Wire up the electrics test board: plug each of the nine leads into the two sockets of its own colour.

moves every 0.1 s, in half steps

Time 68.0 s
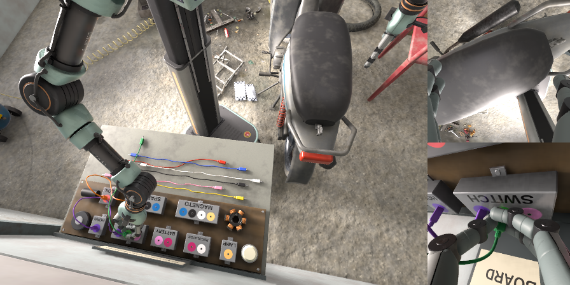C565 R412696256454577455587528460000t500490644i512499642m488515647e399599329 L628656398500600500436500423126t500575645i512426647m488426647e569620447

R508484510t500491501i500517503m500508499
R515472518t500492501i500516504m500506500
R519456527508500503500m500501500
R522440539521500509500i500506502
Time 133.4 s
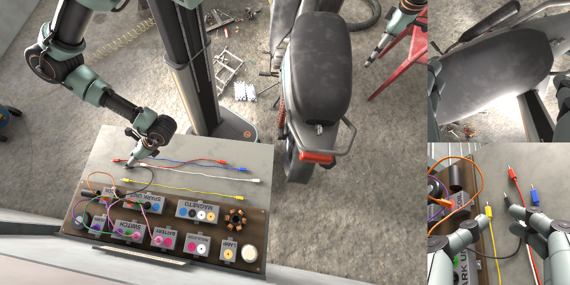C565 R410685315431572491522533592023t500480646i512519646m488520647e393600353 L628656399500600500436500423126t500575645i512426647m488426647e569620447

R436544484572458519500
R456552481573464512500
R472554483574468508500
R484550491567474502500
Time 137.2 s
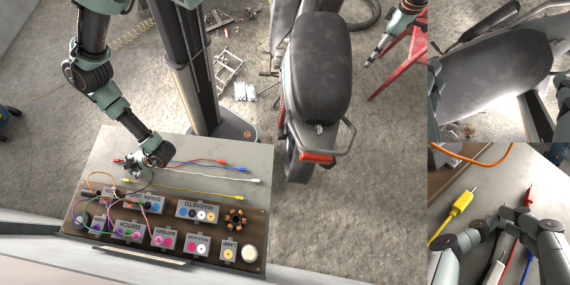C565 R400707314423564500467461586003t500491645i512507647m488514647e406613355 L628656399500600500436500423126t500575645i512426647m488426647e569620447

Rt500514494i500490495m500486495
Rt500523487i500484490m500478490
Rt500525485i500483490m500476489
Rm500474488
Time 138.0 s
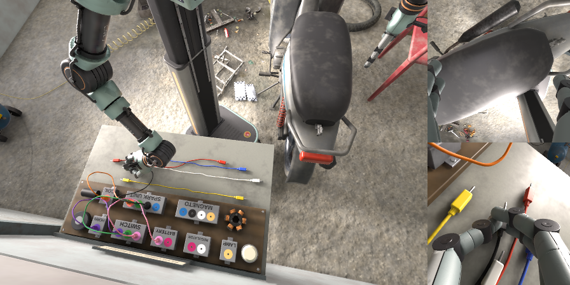C565 R400706314424565500467461586000t500495643i512499643m488514647e405613355 L628656399500600500436500423126t500575645i512426647m488426647e569620447

R503442501471512498500t500513493i500494497m500479491
R507428502451522496500t500508497i500498500m500484494
R519414499436530491500t500508496i500497499
R535404495428538485500t500512494i500495497m500482492
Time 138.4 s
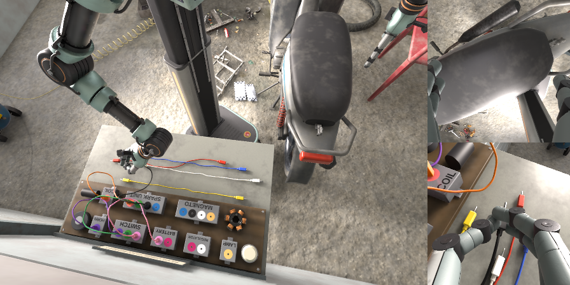C565 R402691314425566490480492598000t500494644i512501644m488514647e395603355 L628656399500600500436500423126t500575645i512426647m488426647e569620447

R558408488427542479500t500515492i500492496m500480491
R581420481427544473500t500518490i500490495m500478490
R600444471430548469500t500520488i500489494m500476488
R614464462433550466500t500522486i500487492m500473487
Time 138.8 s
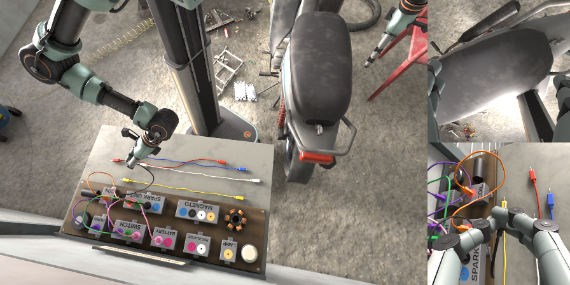C565 R415676310432570478509537592000t500494644i512500643m488514647e392600352 L628656399500600500436500423126t500575645i512426647m488426647e569620447

R615484455438552462500
R613494449440554461500t500520489i500489494m500474488
R610500442441556459500t500514493i500494497m500479491
R603504438445556457500t500509496i500498499m500483493
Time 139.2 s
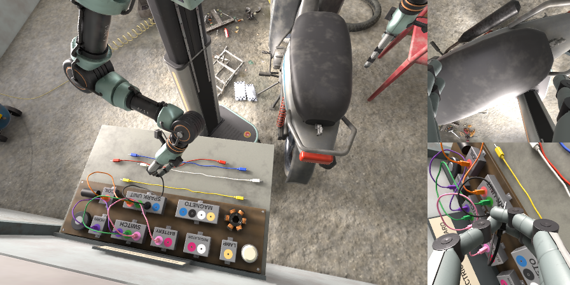C565 R440673300441575470553564556000t500495643i512499643m488514647e409615355 L628656399500600500436500423126t500575645i512426647m488426647e569620447

R594510433445556457500t500508497i500499500m500484494
R589518431445558457500t500508496i500498499
R576528432446556457500t500510495i500496498m500483493
R563536435449552458500t500513493i500494497m500481492
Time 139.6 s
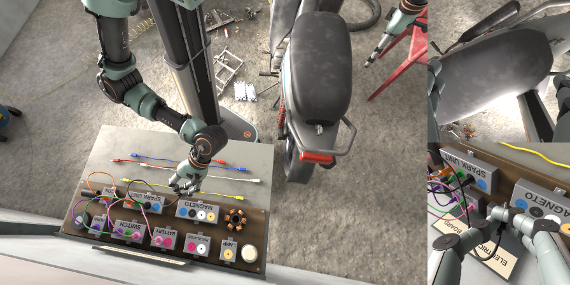C565 R462677283451578461586551495000t500494644i512500644m488514648e426624352 L628656399500600500436500423126t500575645i512426647m488426647e569620447

R540544448456546464500t500516491i500492495m500479490
R518546463465536471500t500518490i500490495m500477489
R502540478476522482500t500520488i500489494m500475488
R495528487487510490500t500523486i500487493m500472486
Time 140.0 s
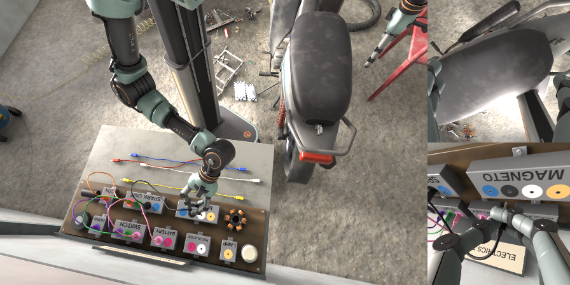C565 R468686274455576453588529462000t500494644i512499643m488514647e433626350 L628656399500600500436500423126t500575645i512426647m488426647e569620447

R494516496496504495500t500520488i500489494m500474487
Rt500515492i500494497m500478490
Rt500509496i500499499m500483493
Rt500508496m500484493
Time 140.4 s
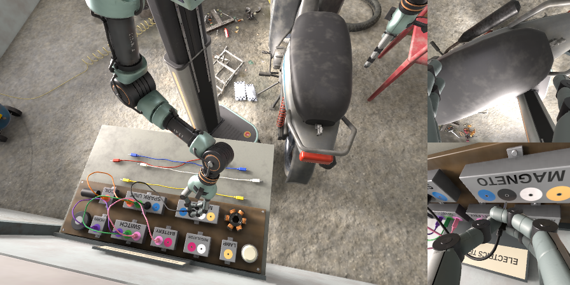C565 R467689273456576452588525459000t500494644i512499643m488514647e433626350 L628656399500600500436500423126t500575645i512426647m488426647e569620447

Rt500508496i500498499
R496502501t500509496
R496506501
R496510501
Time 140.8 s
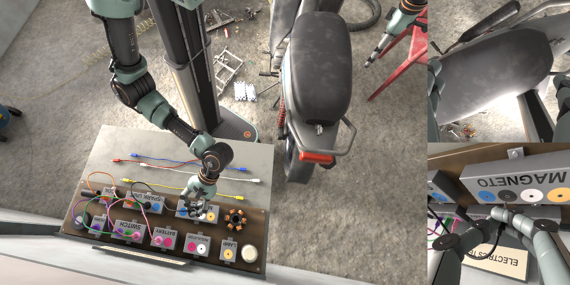C565 R467690273456576452588525459000t500493644i512500643m488514647e433626350 L628656399500600500436500423126t500575645i512426647m488426647e569620447

R499510503
R499510503
R499510503
R498510501
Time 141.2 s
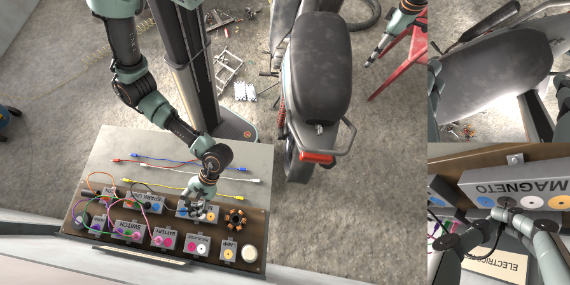C565 R467692273456576452588525459000t500493644i512500643m488513647e434627351 L628656399500600500436500423126t500575645i512426647m488426647e569620447

R500510500
R498510501
R496512501
R496512501
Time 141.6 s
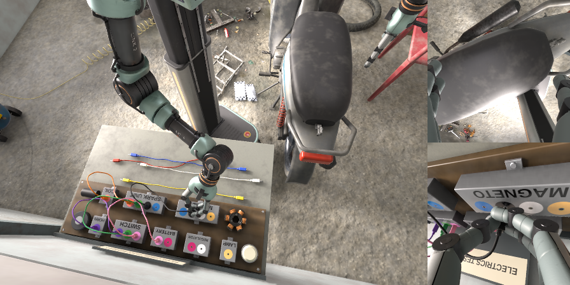C565 R467694273456576452588525459000t500493644i512499643m488513647e434627351 L628656399500600500436500423126t500575645i512426647m488426647e569620447

R496514501t500512494i500496498m500482493
R494514502500500500500t500515492i500493496m500480491
R493514503t500518490i500491495m500478490
Rt500520488i500490494m500476488
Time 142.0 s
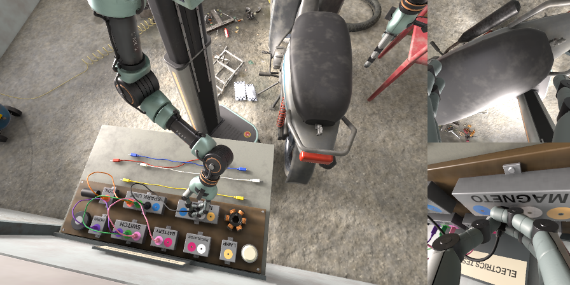C565 R467696273456575451588524459000t500494644i512499643m488513647e435627351 L628656399500600500436500423126t500575645i512426647m488426647e569620447

R493512503t500522487i500488493m500474487
Rt500523486i500488493m500473486
hold
R494510502t500517490i500492495m500479490
R494506502t500506497i500497498m500493497
R496500501t500499500i500501500m500501500
R496498501t500498500i500502500m500502500
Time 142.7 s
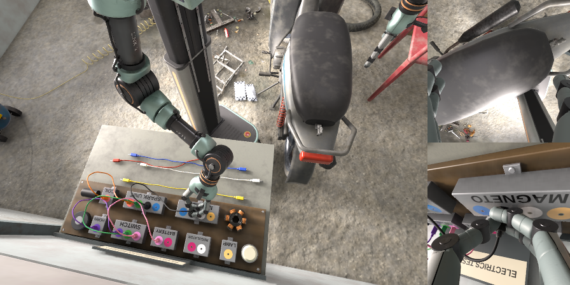C565 R467696273456576451588524459000t500493644i512498642m488514647e435627351 L628656399500600500436500423126t500575645i512426647m488426647e569620447

R498496501t500497500i500503500m500503500
R499494503t500496500i500504500m500503500
R503490507t500490501i500515503m500508500
R511480513t500490501i500517503m500506499
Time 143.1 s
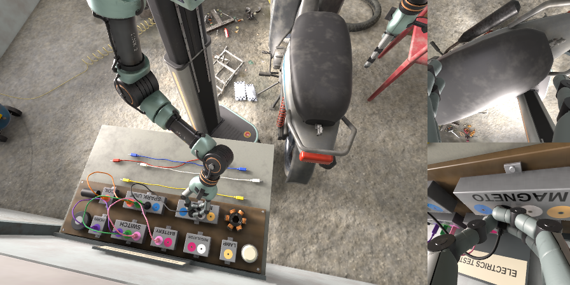C565 R467695274456576452588525459006t500488644i512503643m488519647e435627351 L628656399500600500436500423126t500575645i512426647m488426647e569620447

R520468518499500498500t500492501i500515503m500502499
R528458528502506489500i500509502m500498500
R533454534505510474500
R536456537509514458500t500499500
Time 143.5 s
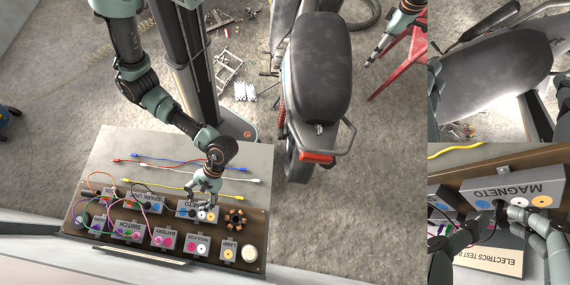C565 R473687279461580454588517456022t500481645i512518646m488520647e434627354 L628656399500600500436500423126t500575645i512426647m488426647e569620447

R540462542514516443500m500499500
R543470545516514436500
R544480547518512435500
R546492551520508436500
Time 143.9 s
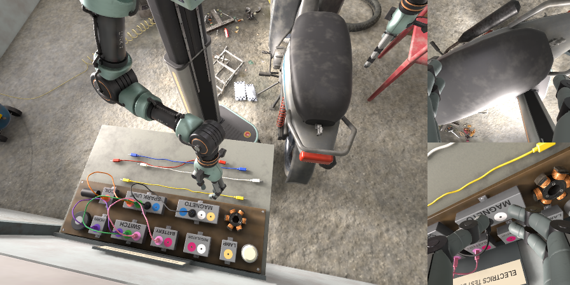C565 R483681288495594465584485448022t500480645i512519646m488520647e419621351 L628656399500600500436500423126t500575645i512426647m488426647e569620447

R549498554523506437500
R550504556525506439500
R555510558527506438500
R555518558530510439500
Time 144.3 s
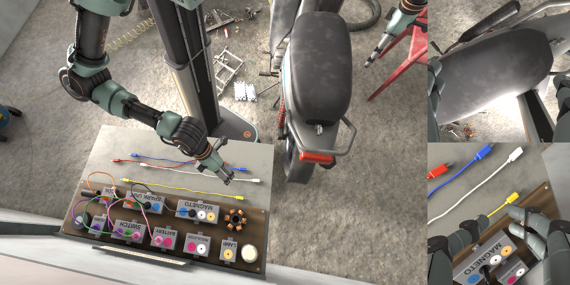C565 R495682300535592481569461439022t500480645i512519646m488520647e406612348 L628656399500600500436500423126t500575645i512426647m488426647e569620447

R555528558534516439500
R548546552534524444500
R540562542534532450500
R526566528529538459500
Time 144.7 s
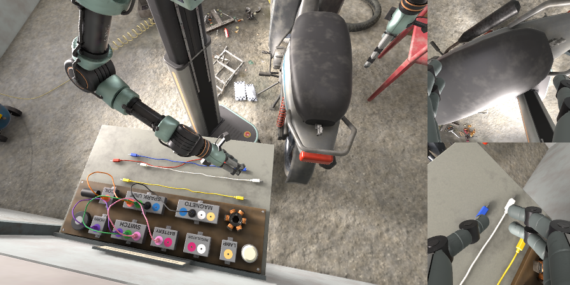C565 R506689310564576492544454423022t500480645i512519646m488520647e408615357 L628656399500600500436500423126t500575645i512426647m488426647e569620447

R512560515523536470500
R501548508515526483500
R499532503508514493500
R499518503
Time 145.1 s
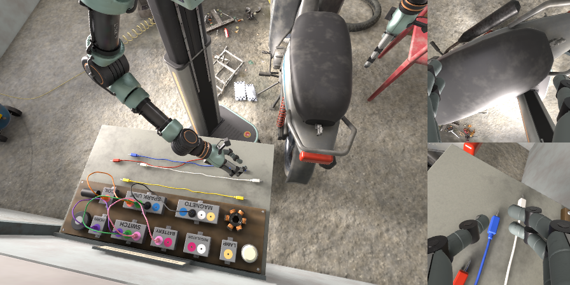C565 R509700313575564486518460410022t500480645i512519646m488520647e414619364 L628656399500600500436500423126t500575645i512426647m488426647e569620447

hold
hold
hold
hold
R498510501t500503501i500497501m500495500
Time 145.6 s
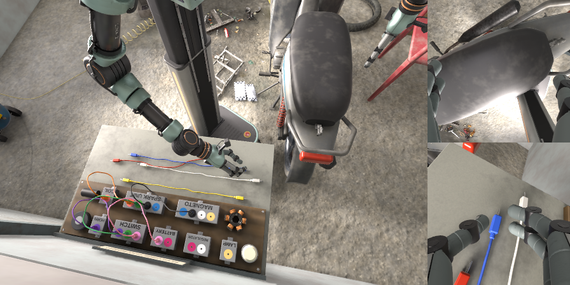C565 R509702313576564486516461409022t500480645i512519646m488520647e415619364 L628656399500600500436500423126t500575645i512426647m488426647e569620447

R497522499t500504501i500496501m500494500
R499524498t500504500i500495500
R498518501498500501500t500505500i500494500m500494500
R499510503t500506500i500494500m500494500
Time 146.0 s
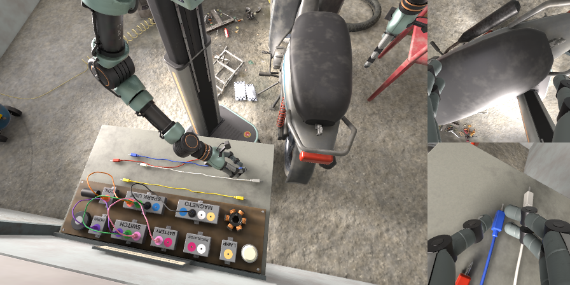C565 R509706313576564486516461409014t500484646i512515647m488514647e417621363 L628656399500600500436500423126t500575645i512426647m488426647e569620447

Ri500494500m500494500
R498504501i500494499m500499499
Rt500498500i500494499m500499499
Rt500505498i500495498m500492497
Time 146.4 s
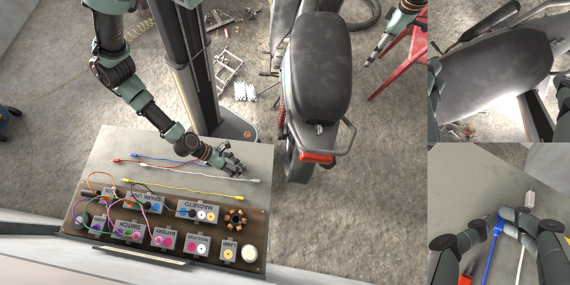C565 R509706313576564486516460410004t500489645i512508647m488512647e418621364 L628656399500600500436500423126t500575645i512426647m488426647e569620447

Rt500516492i500489494m500483493
Rt500525486i500483490m500476489
Rt500525485i500484491m500475488
Rm500474487
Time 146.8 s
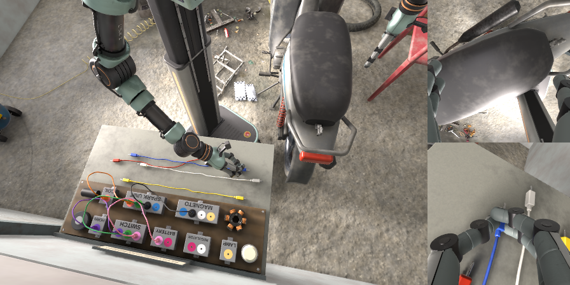C565 R509707313575564485516460410000t500493643i512499642m488512647e418621364 L628656399500600500436500423126t500575645i512426647m488426647e569620447

Rt500522487m500473486
hold
hold
R498484501500498500500
R496464500497494503500
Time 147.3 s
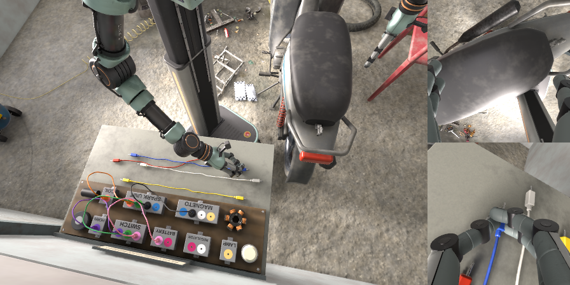C565 R509706313575564486517460410000t500493643i512498642m488512647e417621364 L628656399500600500436500423126t500575645i512426647m488426647e569620447

R489440498485480512500t500519489i500491495m500474487
R475428497476464522500t500514493i500496498m500478490
R450418492468456534500t500508497i500500501m500483493
R423418485463458542500t500507497m500484493
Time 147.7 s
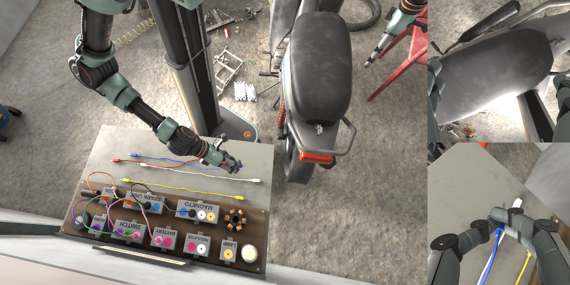C565 R503692312567574491543452423000t500493644i512499643m488512647e405613358 L628656399500600500436500423126t500575645i512426647m488426647e569620447

R403434478463466549500t500509496i500498499m500483493
R392452471467474552500t500513493i500496497m500481491
R392466465470484555500t500516492i500493496m500479490
R391476459472490556500t500518490i500492495m500477488
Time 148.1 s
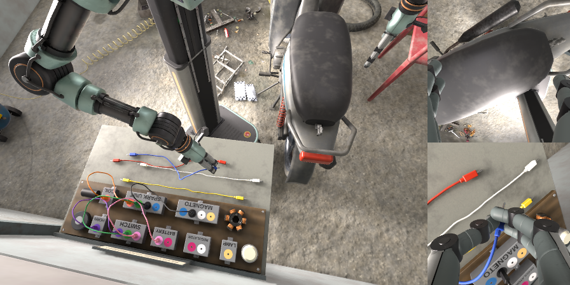C565 R481681306538591482573459446000t500492644i512499643m488512647e391594340 L627656399500600500436500423126t500575645i512426647m488426647e569620447

R394482454476494559500t500520488i500490494m500474487
R393484447478498560500t500522486i500489493m500472485
R396488442481500561500t500522487
R399498441483498560500i500490494
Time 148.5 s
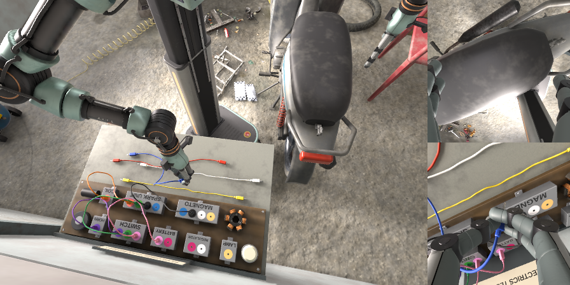C565 R458678295499595468587485453000t500493643i512498641m488512647e390586329 L628656398500600500436500423126t500575645i512426647m488426647e569620447

R403510439483496560500
R408522440482494559500
R427536451485494549500
R446546465487492539500
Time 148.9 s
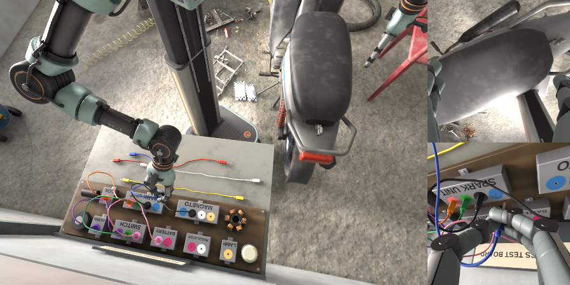C565 R439682281465583456589515456000t500493643i512498641m488512647e395599338 L628656399500600500436500423126t500575645i512426647m488426647e569620447

R467542481491494527500
R482534492495496515500
R493520498
Rt500516492i500494497m500475488
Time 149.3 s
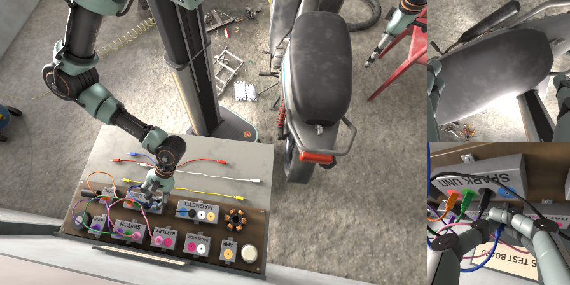C565 R434688278456576452587525458000t500493643i512498641m488512647e401608345 L628656399500600500436500423126t500575645i512426647m488426647e569620447

Rt500510496i500498500m500479491
Rt500506498i500501501m500483493
Rt500507497
Rt500508496
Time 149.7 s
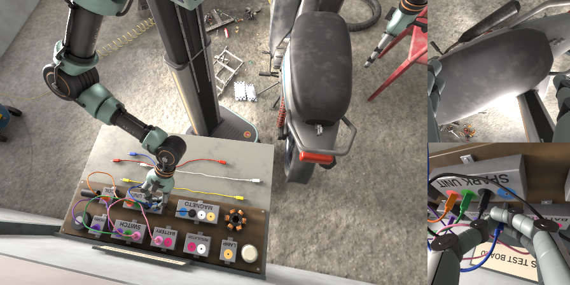C565 R434688278456576452588525458000t500492645i512499643m488512647e401608345 L628656399500600500436500423126t500575645i512426647m488426647e569620447

R500500504
hold
hold
hold
R498500501
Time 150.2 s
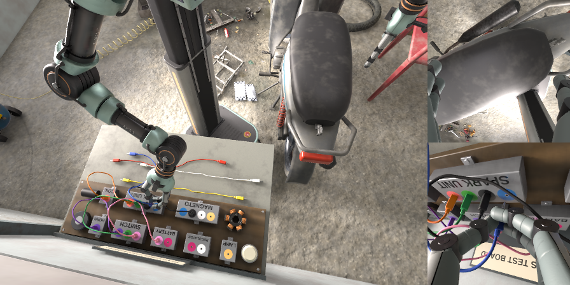C565 R434689278456576452588525458000t500491644i512499643m488512647e401608345 L628656399500600500436500423126t500575645i512426647m488426647e569620447

R498504501
R498508501
R501510502
R501508502
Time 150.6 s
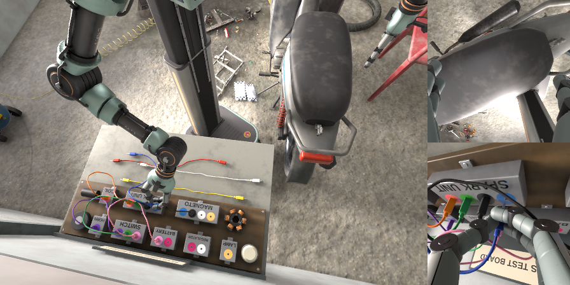C565 R434690278456576452588525458000t500491644i512499643m488512647e402609346 L628656399500600500436500423126t500575645i512426647m488426647e569620447

R501508502500500500500
R498510501
R498510501
R499508503
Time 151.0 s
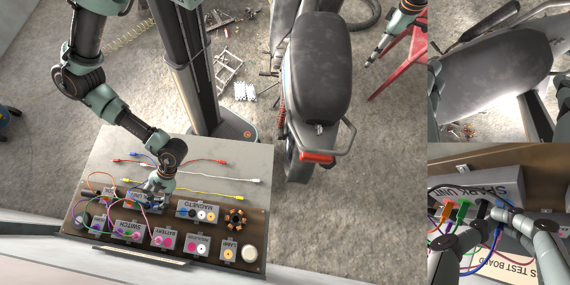C565 R434693278456576452587525458000t500491644i512499643m488511647e403610347 L628656399500600500436500423126t500575645i512426647m488426647e569620447

R499508503t500512495m500486495
R496510501
R496512501t500514493i500497498m500484493
R496512501t500512494i500497499m500484493
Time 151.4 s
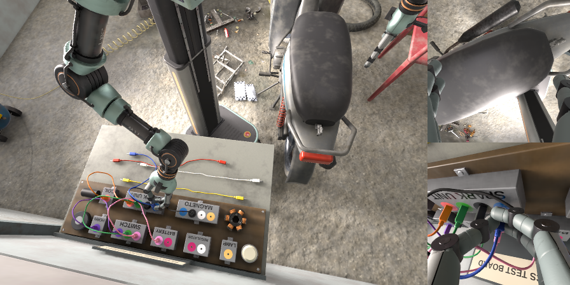C565 R434694278456576452588525458000t500493644i512499643m488512648e404611348 L628656399500600500436500423126t500575645i512426647m488426647e569620447

R494514502t500515492i500495498m500481492
R494516502t500517491i500493497m500479491
R494516502t500520488i500491495m500477489
R494514502t500522487i500490494m500475488
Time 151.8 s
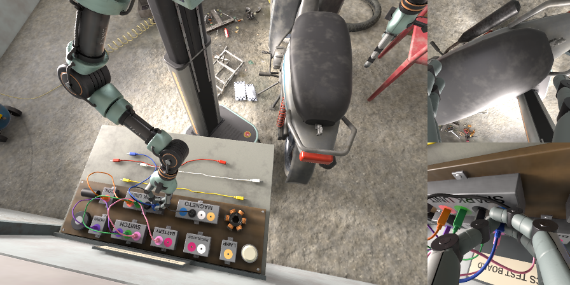C565 R434696278456575451588525459000t500493644i512498642m488512647e405612349 L628656399500600500436500423126t500575645i512426647m488426647e569620447

Rt500525485i500488493m500473487
Rt500524485
Ri500489494
hold
R494510502t500521488i500493496m500476489
R496504501t500508495i500504500m500488494
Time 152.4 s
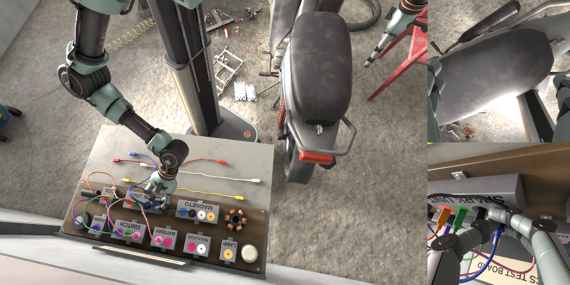C565 R434696278456575451588525459000t500493644i512497642m488512647e406612349 L628656399499600500436500423126t500575645i512426647m488426647e569620447

R498500501t500492501i500518504m500502498
R498500501t500486502i500519504m500507499
R499496503t500485502i500518504m500508499
R502492506i500513503m500508500
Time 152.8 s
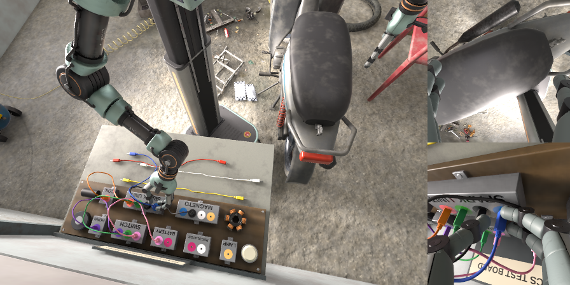C565 R434695278456576452587525458018t500480645i512512645m488518646e405612348 L628656398500600500436500423126t500575645i512426647m488426647e569620447

R508486510t500497500i500513503m500503500
R513476516i500511502
R515464528506496504500i500504501
R517456543518486512500t500501500i500499500
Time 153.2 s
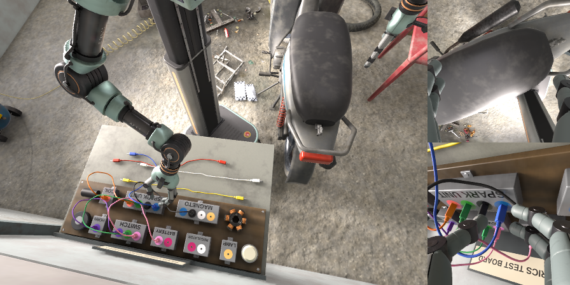C565 R437690283455576454588528461026t500479645i512523647m488520646e404611350 L628656399500600500436500423126t500575645i512426647m488426647e569620447

R513456555534474521500
R506462564548462530500
R494468573557452536500
R485476581561448534500i500499500
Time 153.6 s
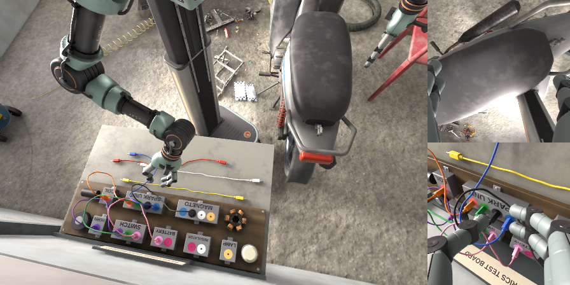C565 R438682297450580468584554503024t500479645i512521647m488520646e402610352 L628656399500600500436500423126t500575645i512426647m488426647e569620447

R473486586560446532500
R463494587562444532500
R451498588564442531500
R440502583562442527500
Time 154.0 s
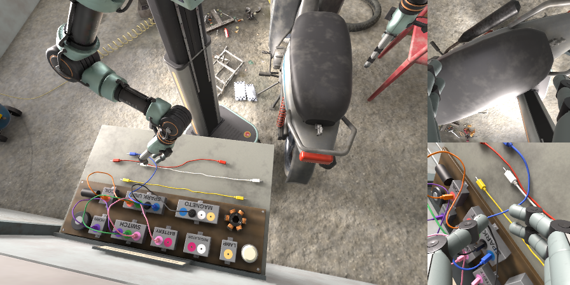C565 R431681313443580480563558552024t500479645i512520647m488520646e399607360 L628656399500600500436500423126t500575645i512426647m488426647e569620447

R430508573564444526500
R423512556565446524500
R418520538569448522500
R420530521570452520500
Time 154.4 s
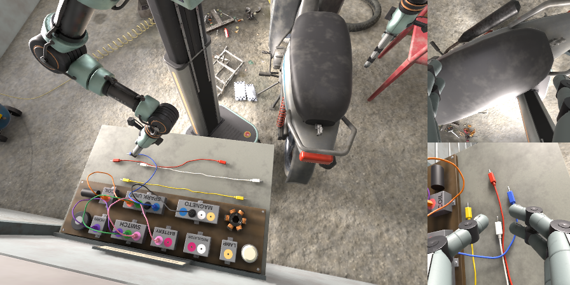C565 R413685327434575495521525595024t500479645i512520647m488520646e392600362 L628656399500600500436500423126t500575645i512426647m488426647e569620447

R430544508573456517500
R448556499572462515500
R468556495566468511500
R486548497556474506500
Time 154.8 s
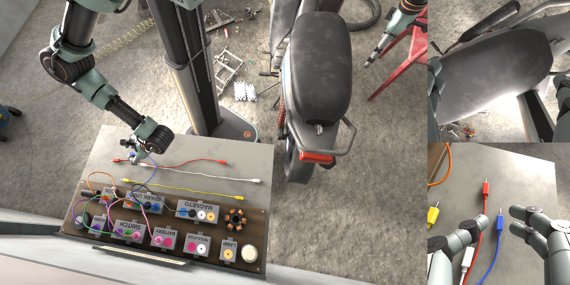C565 R403696327426566513495476597024t500479645i512520647m488520646e397605357 L628656398500600500436500423126t500575645i512426647m488426647e569620447

R493538498542482503500
R496530501524490501500
R498522501
R498510501502498499500
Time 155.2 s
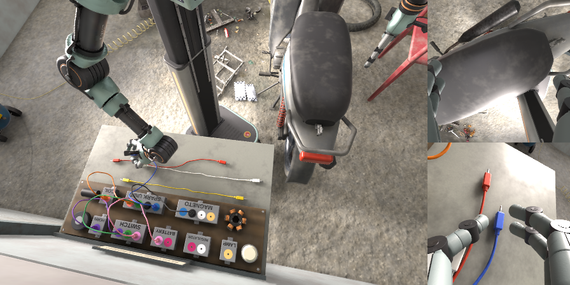C565 R403702327424563518489461591024t500479645i512520647m488520646e404612356 L628656399500600500436500423126t500575645i512426647m488426647e569620447

hold
hold
hold
hold
R497510508501492497500t500503501i500495500m500497501
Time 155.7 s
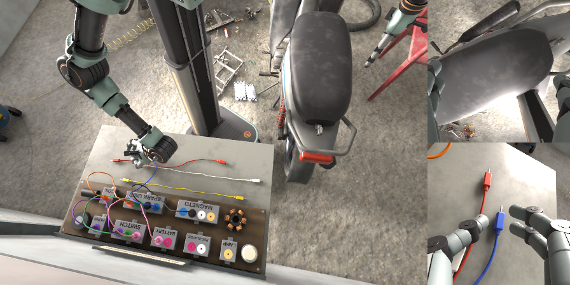C565 R403702327425563518489461591024t500479645i512520647m488520646e404612356 L628656399500600500436500423126t500575645i512426647m488426647e569620447

R492522512501486497500t500504501i500494500m500496501
R492524512499486498500t500505500m500496500
R495516509499492498500t500506500i500494500m500494500
R498510505499496498500t500506500i500494500m500494500
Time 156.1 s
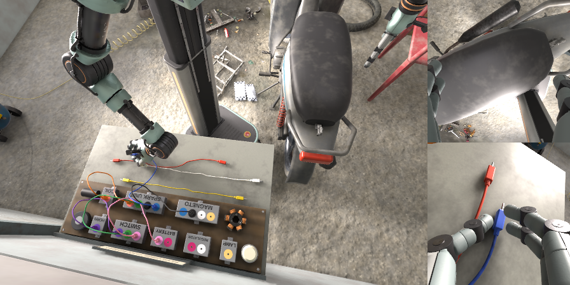C565 R402706328424564512481461590011t500486645i512513647m488515647e405613360 L628656399500600500436500423126t500575645i512426647m488426647e569620447

Rt500505500i500494500m500495500
R496504501t500505500i500494500m500494500
R497504503t500499500i500494499m500499499
R497504503t500505498i500496498m500494497
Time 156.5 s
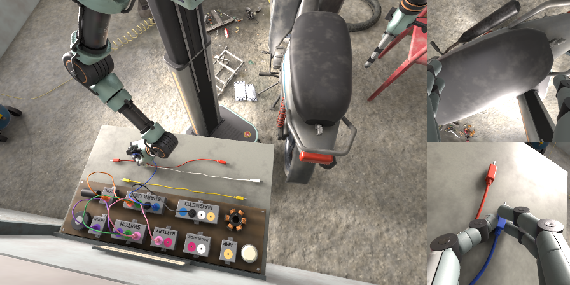C565 R402707328424564511480461590002t500490645i512506647m488513647e405613361 L628656399500600500436500423126t500575645i512426647m488426647e569620447

Rt500515492i500489494m500485493
Rt500524486i500483490m500477489
Rt500524485i500483490m500475488
Ri500487492
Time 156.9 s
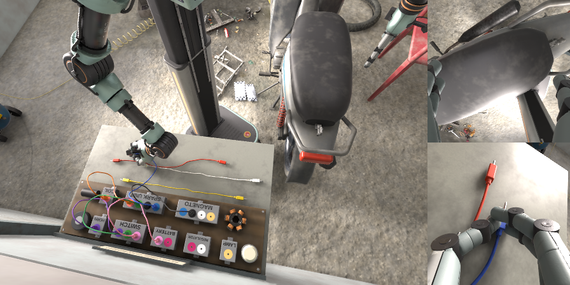C565 R402707328424564511480461590000t500494643i512499642m488513647e405613361 L628656399500600500436500423126t500575645i512426647m488426647e569620447

Rt500522487i500488493
Rm500474487
Rt500521488
R499498503
R499482503497500499500
